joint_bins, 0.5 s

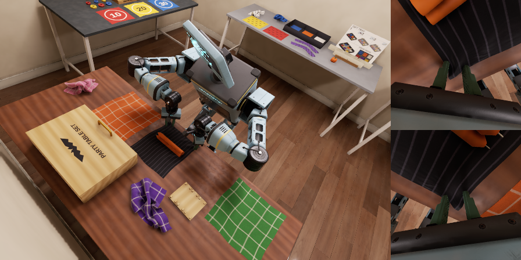R joints 128 34 -95 128 90 -86 49, 386 -106 13, 0 0 -100, 70 -71 0, 29. L joints 124 35 -91 128 88 -89 48, 391 107 13, 1 0 -100, -71 -71 0, 28. Torso joints 274. Base. Camera 1048 412 1005, -58 -29 -76, -63 75 19

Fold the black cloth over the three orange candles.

128 127 128 128 128 127 129 55 128 127 128 127 129 127 128 53 128 128 128 128
